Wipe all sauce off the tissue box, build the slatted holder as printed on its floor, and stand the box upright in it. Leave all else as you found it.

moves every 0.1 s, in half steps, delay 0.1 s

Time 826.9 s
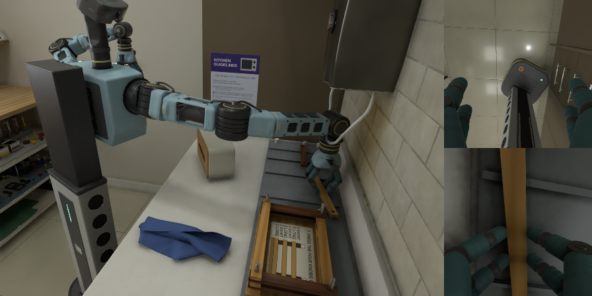C526 R584635451500600500400500504019t518481630i519516629m481517630r481483630e509574436 L392587597500600500598500482112t519566631i519434631m481434631r481566631e320557600

Rt500514495i500479491m500477489r500523489
Rt500515494i500477489m500474487r500526487
Rt500518492i500472485m500470483r500530483
Rt500519491i500471484m500469482r500531482
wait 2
R493492497
R485482495
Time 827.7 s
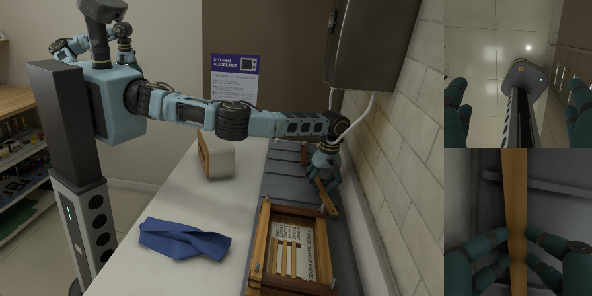C526 R584635451500600500400500503015t518483629i519515629m481516629r481484629e509574436 L392587597500600500598500482112t519566631i519434631m481434631r481566631e320557600

R459460491
R430440487500502498500
R406426482500504500500e429478409
R392422476500504500500
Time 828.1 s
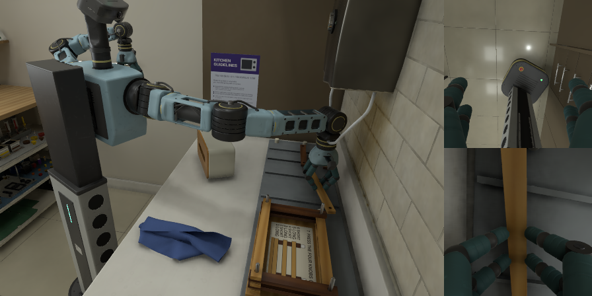C526 R579631450500600500400501503015t518483629i519515629m481516629r481484629e505572430 L392587597500600500598500482112t519566631i519434631m481434631r481566631e320557600

R391432460500506502500
R395450441500510502500
R408474416500514502500
R424496396502516502500
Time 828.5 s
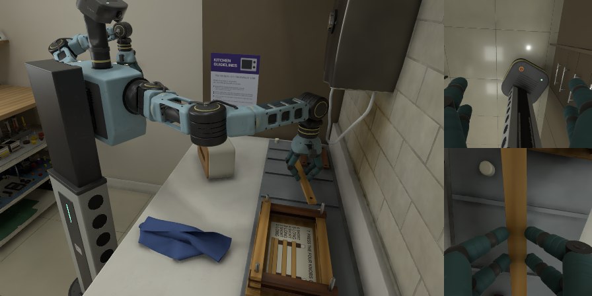C526 R563620444502600499400502507015t518483629i519515629m481516629r481484629e491568416 L392587597500600500598500482112t519566631i519434631m481434631r481566631e320557600

R447506379502518502500e427500459
R468506372502518502500
R494498370500516502500
R515486370500512502500
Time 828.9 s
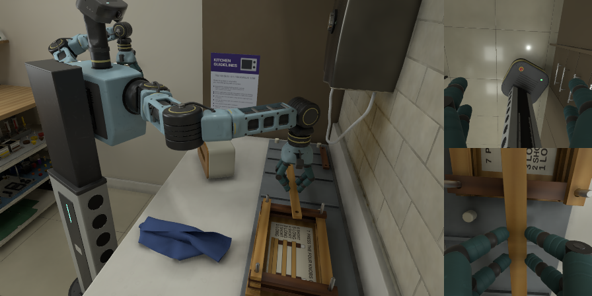C526 R554619426501600501401501516015t518483629i519515629m481516629r481484629e479568408 L392587597500600500598500482112t519566631i519434631m481434631r481566631e320557600

R534474374498508500500
R545466380498506500500
R548464391498506500500
R547466406
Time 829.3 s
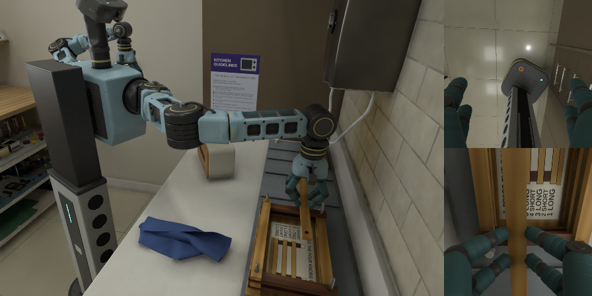C526 R558616406500600501402500522015t518483629i519515629m481516629r481484629e481567410 L392587597500600500598500482112t519566631i519434631m481434631r481566631e320557600

R541472436498504498500t500518492m500468481
R536482468
hold
hold
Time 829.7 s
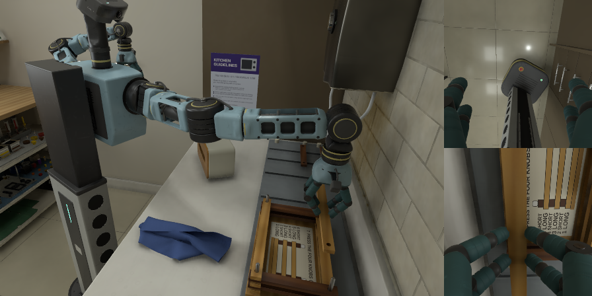C526 R565612394500600501403500524015t518483629i519515629m481516629r481484629e493566417 L392587597500600500598500482112t519566631i519434631m481434631r481566631e320557600

hold
hold
hold
hold
R498498500 B496498500
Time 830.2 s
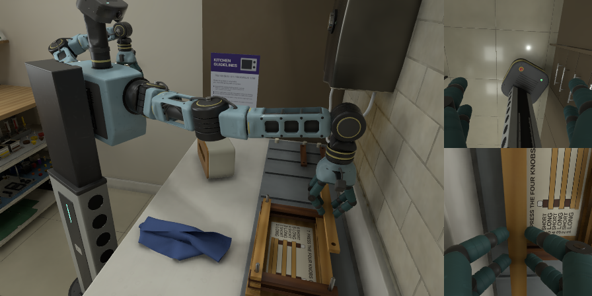C526 R567611393501600500403501524015t518483629i519515629m481516629r481484629e495566419 L392587597500600500598500482112t519566631i519434631m481434631r481566631e320557600

B485493501
B472487502
B466485502
B471487501
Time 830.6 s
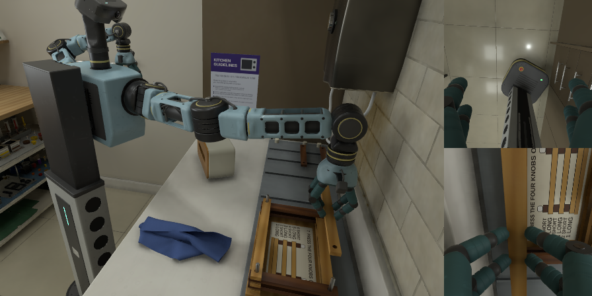C526 R566611389501600499403501524015t518483629i519515629m481516629r481484629e494566413 L390588592500600499598500483112t519566631i519434631m481434631r481566631e318557593

B484493501
hold
hold
hold
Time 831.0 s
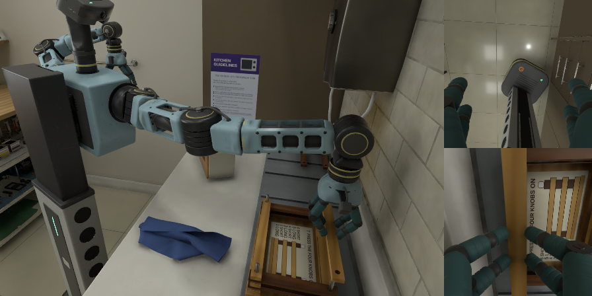C526 R563612377501600501403501523015t518483629i519515629m481516629r481484629e491566405 L387587580500600500599500483112t519566631i519434631m481434631r481566631e315557584

hold
hold
hold
hold
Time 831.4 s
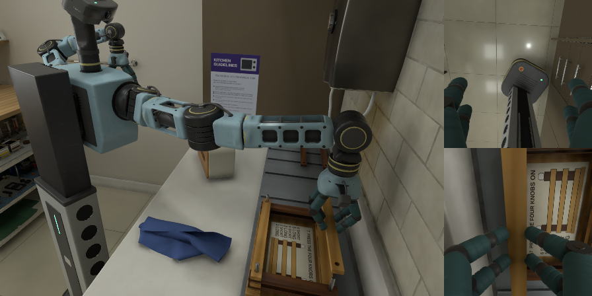C526 R564611380501600500403501523015t518483629i519515629m481516629r481484629e492566405 L387587582500600500599500483112t519566631i519434631m481434631r481566631e315557585

hold
hold
hold
Rt500517493r500532481
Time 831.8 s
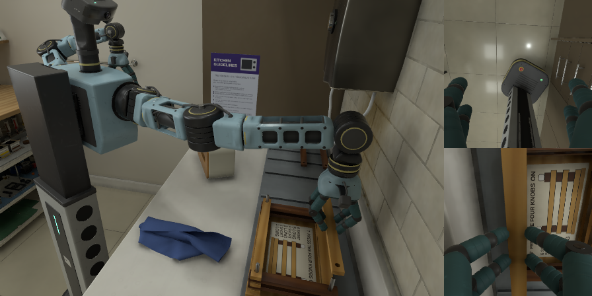C526 R564611380501600500403501523015t518483629i519515629m481516629r481484629e492566405 L387587582500600500599500483112t519566631i519434631m481434631r481566631e315557585

hold
hold
R496498501
R496502501
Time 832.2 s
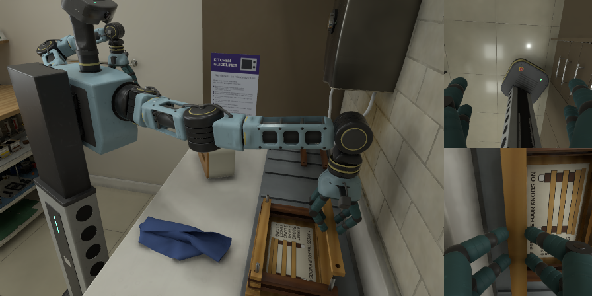C526 R564612380501600500403501523015t518483629i519515629m481516629r481484629e492566405 L388587582500600500599500483112t519566631i519434631m481434631r481566631e315557585

R496508499
R496510499
R496512499500502500500
R496510499
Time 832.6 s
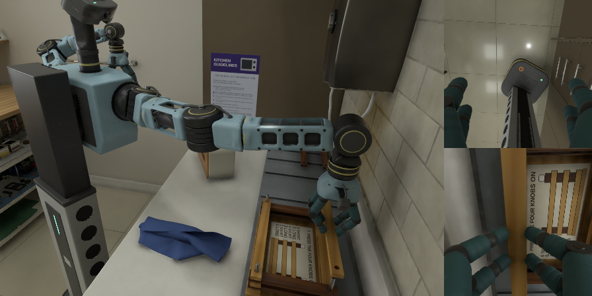C526 R564613380501600500403501524015t518483629i519515629m481516629r481484629e492566405 L388587582500600500599500483112t519566631i519434631m481434631r481566631e315557585

R496510499
R496510499
R498510498
R498512498
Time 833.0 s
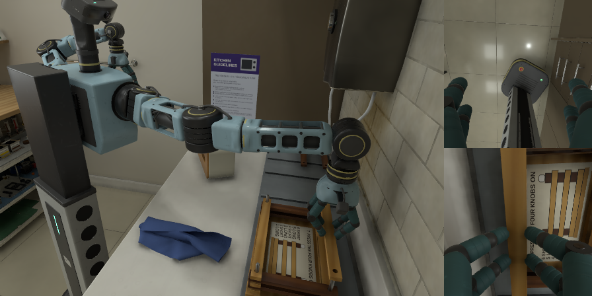C526 R563615379501600500403501524015t518483629i519515629m481516629r481484629e491567404 L387587582500600500599500483112t519566631i519434631m481434631r481566631e315557585

R498512500
R498510500
R496510501
R496510501
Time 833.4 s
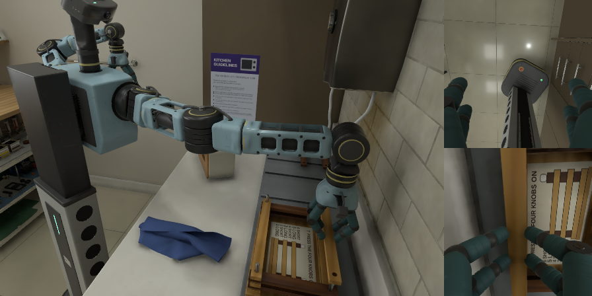C526 R564617379501600500403500524015t518483629i519515629m481516629r481484629e491567404 L388587582500600500599500483112t519566631i519434631m481434631r481566631e315557585

R496510501
hold
hold
hold
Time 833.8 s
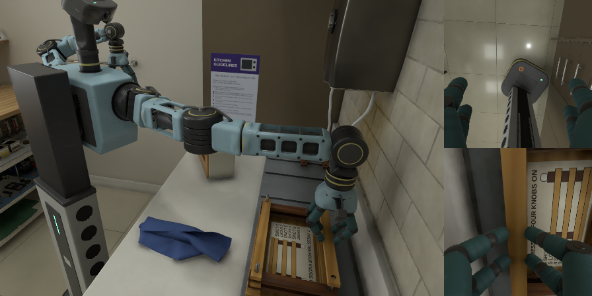C526 R563619379500600500403500524015t518483629i519515629m481516629r481484629e491567404 L387587582500600500599500483112t519566631i519434631m481434631r481566631e315557585

hold
R496510499500500502500
R496522499
R498528498
R498526500t500513496i500478489m500475487r500525487
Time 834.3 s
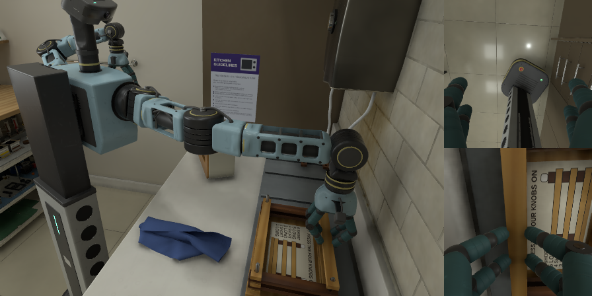C526 R563621379500600500403500524015t518483629i519515629m481516629r481484629e491568404 L387587582500600500599500483112t519566631i519434631m481434631r481566631e315557585

R498518498t500504499i500492497m500491497r500509497
R496504501t500499500i500501500m500501500r500499500
R493480504
R488460513
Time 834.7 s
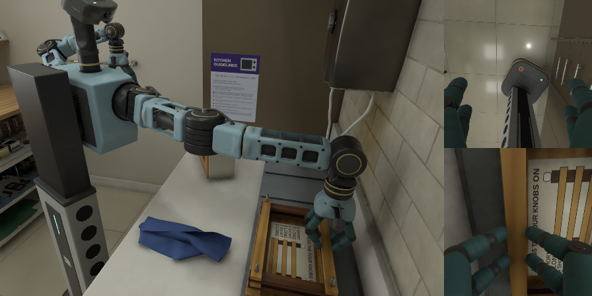C526 R563624379500600500403499524019t518481630i519516629m481517630r481482630e491568405 L388587582500600500599500483112t519566631i519434631m481434631r481566631e315557585

R479454543
R466462579
R464474610i500502500m500502500r500499500e447492462
R472484627t500498501i500504501m500504501r500497501
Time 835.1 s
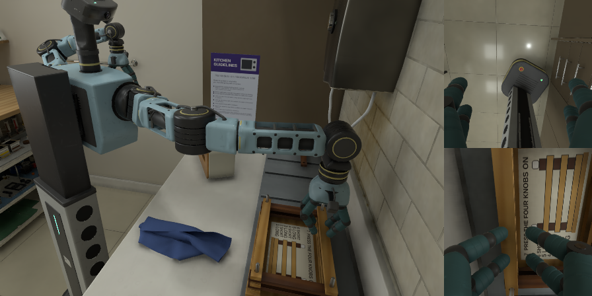C526 R560618387500600500403500524018t518481629i519516629m481517630r481482629e486566401 L387587582500600500599500483112t519566631i519434631m481434631r481566631e315557585

R487492634502498500500i500505501
R504500636t500497501i500504502m500503501r500497501
R515504638t500498501m500502501
R521508639
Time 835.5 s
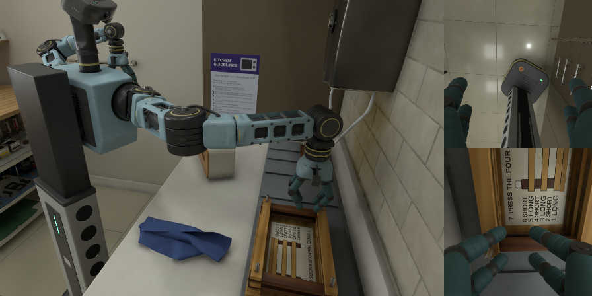C526 R559617408500600499403500524026t518479630i519521630m481521631r481479630e482565398 L387587582500600500599500483112t519566631i519434631m481434631r481566631e315557585

R523508636
R525510636502498500500
R526510633
R528512633t500499500i500501500m500501500r500498500
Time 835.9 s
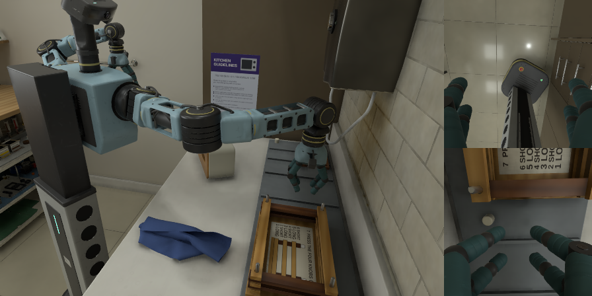C526 R563619430500600500403500523027t518478631i519522631m481522631r481479631e490566403 L387587582500600500599500483112t519566631i519434631m481434631r481566631e315557585

R532516632502498500500
R536518629i500502500
R536518623i500501500m500501500
R534518611
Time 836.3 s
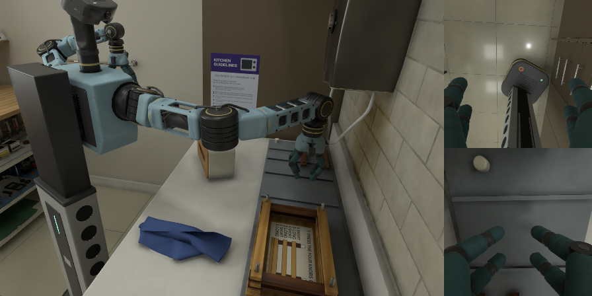C526 R569621451500600500402499522029t518477631i519523631m481523631r481477631e500570414 L387587582500600500599500483112t519566631i519434631m481434631r481566631e315557585

R528516592
R520512567
R513506540
hold
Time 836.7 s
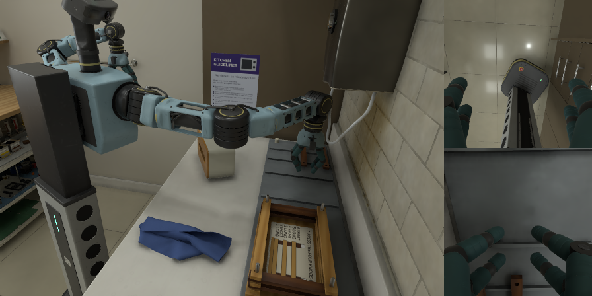C526 R574624465499600500402499522030t518477631i519523631m481523631r481477631e507574426 L388587582500600500599500483112t519566631i519434631m481434631r481566631e315557585

hold
hold
hold
B501500500
B507503500
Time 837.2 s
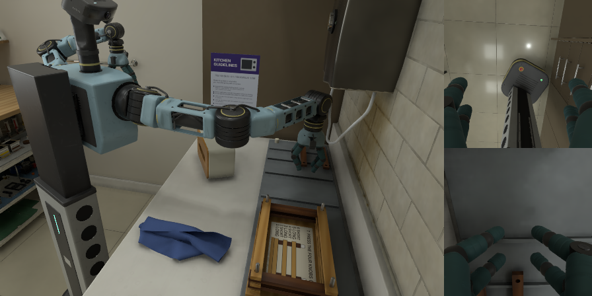C526 R574624467500600501402500522030t518477631i519523631m481523631r481477631e508574428 L387587582500600500599500483112t519566631i519434631m481434631r481566631e315557584

B518509500
B531515500
B542519500
B548522500
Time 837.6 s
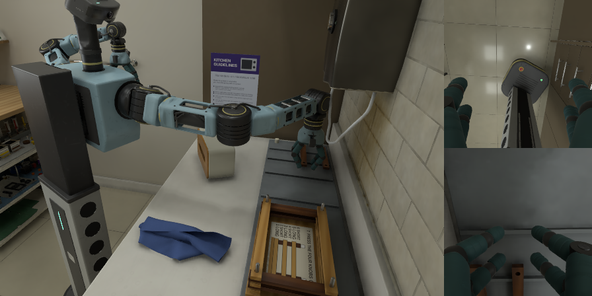C526 R576624473500600501402500522030t518477631i519523631m481523631r481477631e510574436 L389587588500600500599500483112t519566631i519434631m481434631r481566631e317557592

B549523499
B546522499
R494498493500500500500 B539518500
R494496493 B529513500
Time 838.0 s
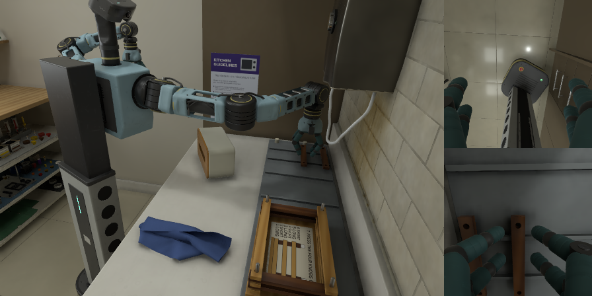C526 R582625498500600500402500522030t518477631i519523631m481523631r481477631e515574458 L395588613500600499598500483112t519566631i519434631m481434631r481566631e323557615

B516508500
hold
hold
hold
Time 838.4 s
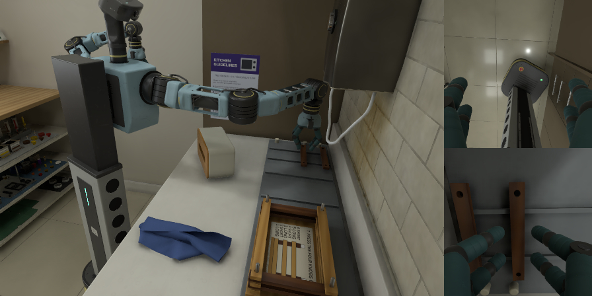C526 R584624507500600500402500522030t518477631i519523631m481523631r481477631e517574466 L397588622500600499598500483112t519566631i519434631m481434631r481566631e324557624

hold
hold
hold
hold
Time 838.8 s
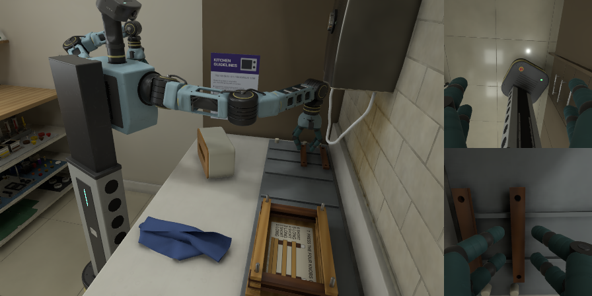C526 R584624505500600500402500522030t518477631i519523631m481523631r481477631e517574467 L397587621500600500598500483112t519566631i519434631m481434631r481566631e324557623

hold
hold
hold
hold
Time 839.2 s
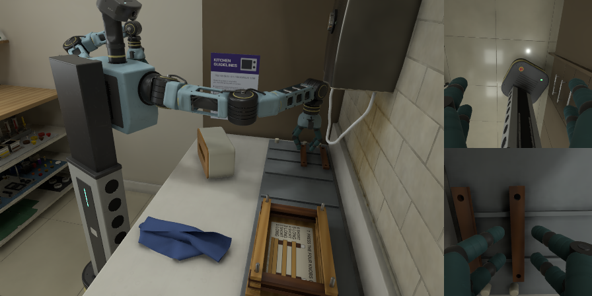C526 R583624505500600500402500522030t518477631i519523631m481523631r481477631e517574467 L397587621500600500598500483112t519566631i519434631m481434631r481566631e324557623

R499518504
R500534508
R500544508
R499544506
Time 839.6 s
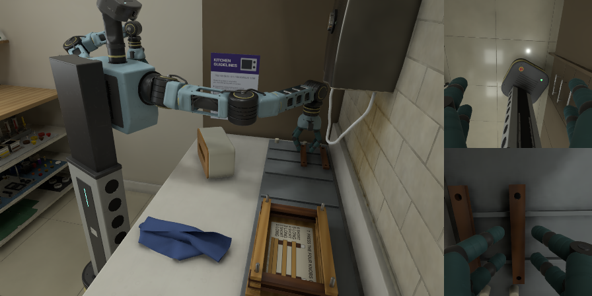C526 R584627506500600500402500522030t518477631i519523631m481523631r481477631e518575467 L397587621500600500598500483112t519566631i519434631m481434631r481566631e324557623

R498540502
R498536500
R496524499
hold
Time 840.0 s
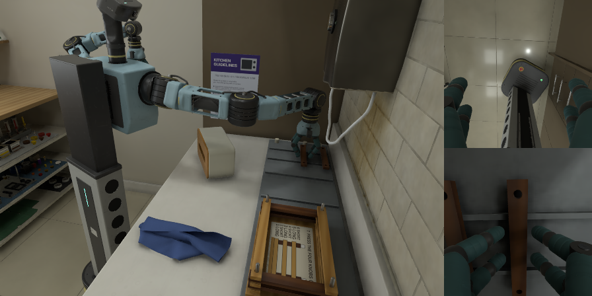C526 R584634507500600500402500522030t518477631i519523631m481523631r481477631e518576468 L397587621500600500598500483112t519566631i519434631m481434631r481566631e324557623

hold
Rt500505500i500495500m500495500r500504500
hold
Rt500505500i500495500m500495500
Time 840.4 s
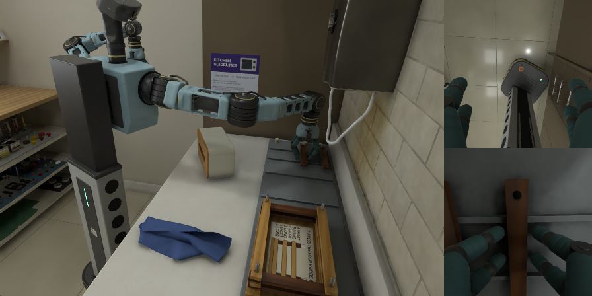C526 R584635507500600500402500522028t518478631i519522631m481522631r481477631e518577468 L397587621500600500598500483112t519566631i519434631m481434631r481566631e324557623

Rt500504500i500496500m500495500r500504500
Rm500497500r500504500
Rt500504499i500494498m500494498r500505499
Rt500512495i500480492m500481492r500517493
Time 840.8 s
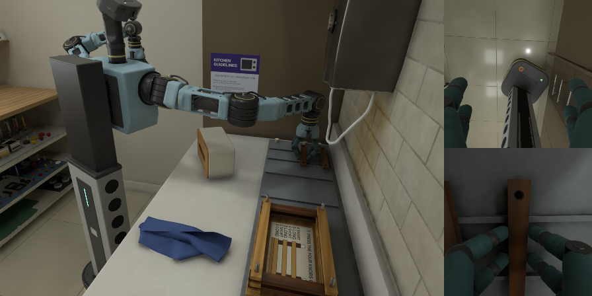C526 R584635507500600500402500522019t518483631i519518631m481518632r481481631e518577468 L397587621500600500598500483112t519566631i519434631m481434631r481566631e324557623

Rt500519490i500470484m500470484r500527486
Rt500517492i500473487m500474487r500525488
R498498500t500515493i500475488m500476488r500523489
Rt500517493i500473486m500474486r500525488
